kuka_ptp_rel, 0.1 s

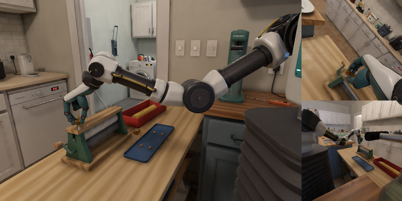R joints 54 -7 61 -9 -76 7, 694 -178 983, 0 0 -100, 100 -6 0, 9, tips 15 35 124, 24 59 125, 6 59 125, -10 42 56, -22 42 51. Torso joints 371. Base. Camera 425 432 1243, 2 -96 -29, -100 -2 0

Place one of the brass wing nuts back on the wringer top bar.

PTP_REL {A1 -0.07, A2 0.01, A3 0.06, A4 0.00, A5 0.00, A6 -0.01}
GRIP(0.0)
